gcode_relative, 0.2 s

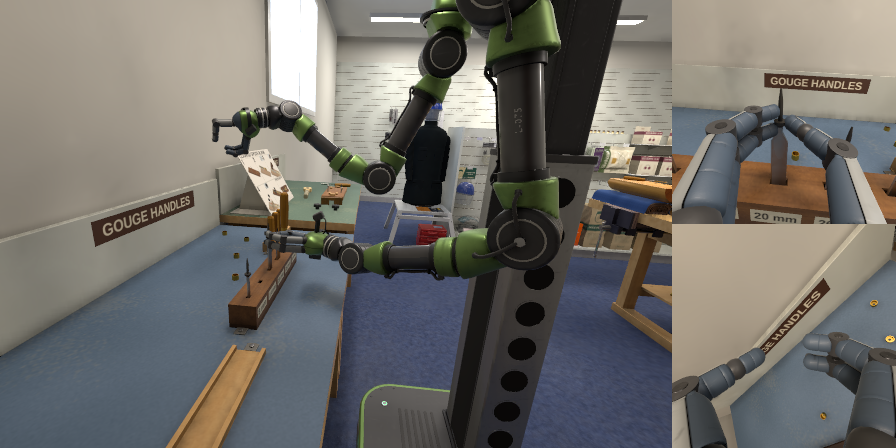R 730 -169 1130, 78 6 -62, -40 -71 -57, 37, tips 0 -27 129, 12 26 130, -12 26 130. L 503 50 923, 99 7 9, 7 -100 -4, 5, tips 0 9 145, 12 -13 146, -12 -12 146. Base. Camera 272 802 1185, 8 -96 -28, -99 -10 4

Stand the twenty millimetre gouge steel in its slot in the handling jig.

T1 G91 G1 X0.0 Y0.0 Z0.0 A0.0 B0.0 C0.0 S36.3
T2 G91 G1 X-0.4 Y-0.2 Z-5.1 A0.0 B0.0 C0.0 S0.0
